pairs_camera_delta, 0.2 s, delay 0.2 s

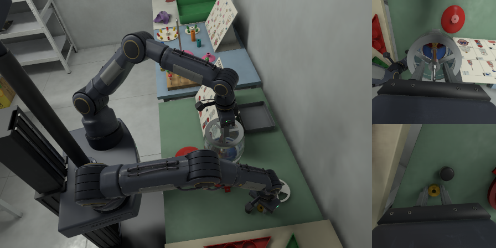R 313 348 1034, 10 65 75, -66 -52 54, 29. L 144 18 931, 10 66 75, -10 -74 66, 46. Base. Camera 1050, -10 -65 -75

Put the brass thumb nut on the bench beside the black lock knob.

R: position x=+0 y=+1 z=+1 grip=+15 | L: position x=+1 y=+0 z=+0 rotation rx=+0.0 ry=-0.1 rz=+0.1 grip=-40 | base forward=+0 left=+0 turn_left=+0.0
